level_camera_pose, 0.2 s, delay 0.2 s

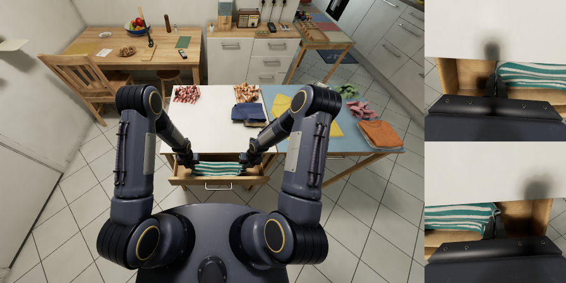R 185 810 370, -11 99 0, 99 11 0, 3. L -112 810 368, 12 99 0, 99 -12 0, 4. Base. Head 0 56. Camera 1572, 0 83 56, 100 0 0
R546702343489599500599511500003 L472703342512599500599488500004 B500500500 E500500

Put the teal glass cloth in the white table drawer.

R546707343490599500599510500000 L472707343510599500599490501001
